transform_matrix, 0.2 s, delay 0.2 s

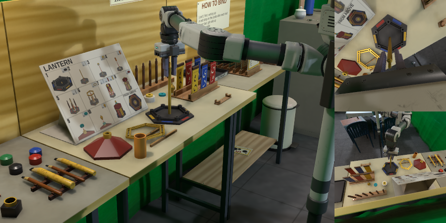R 827 201 184, -1 0 -100, -3 -100 0, 24. Base. Camera -519 1081 677, 78 -50 -38, -54 -84 0
matrix: 0.999 -0.031 -0.011 0.827 -0.031 -1.000 -0.002 0.201 -0.011 0.002 -1.000 0.184; gripper: 0.024
base: 0.000 0.000 0.000

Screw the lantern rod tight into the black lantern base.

matrix: 0.890 0.456 -0.004 0.826 0.456 -0.890 -0.008 0.202 -0.007 0.005 -1.000 0.185
